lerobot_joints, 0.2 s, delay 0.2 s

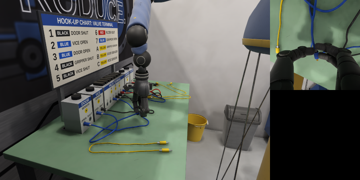R joints 86 29 -121 110 -59 -15 -117, 621 -116 910, 1 0 -100, 25 -97 0, 3, tips 0 -11 157, 15 8 161, -15 21 159. Torso joints 938. Base. Camera 673 596 1287, -3 -94 -33, -100 3 0
{"j1.pos": 86.0, "j2.pos": 29.0, "j3.pos": -121.3, "j4.pos": 109.6, "j5.pos": -59.2, "j6.pos": -14.6, "j7.pos": -116.6, "grip.pos": 2, "thumb_x.pos": 0.0, "thumb_y.pos": -11.4, "thumb_z.pos": 157.1, "index_x.pos": 15.2, "index_y.pos": 7.9, "index_z.pos": 160.5, "middle_x.pos": -15.2, "middle_y.pos": 20.5, "middle_z.pos": 159.4, "t1.pos": 938.0, "forward.pos": 0.0, "left.pos": 0.0, "turn_left.pos": 0.0}

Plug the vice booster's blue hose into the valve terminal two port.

{"j1.pos": 86.0, "j2.pos": 28.7, "j3.pos": -121.3, "j4.pos": 109.4, "j5.pos": -59.3, "j6.pos": -14.5, "j7.pos": -116.6, "grip.pos": 0, "thumb_x.pos": 0.0, "thumb_y.pos": 1.7, "thumb_z.pos": 149.1, "index_x.pos": 15.2, "index_y.pos": -6.6, "index_z.pos": 152.0, "middle_x.pos": -15.2, "middle_y.pos": 8.5, "middle_z.pos": 154.4, "t1.pos": 938.0, "forward.pos": 0.0, "left.pos": 0.0, "turn_left.pos": 0.0}
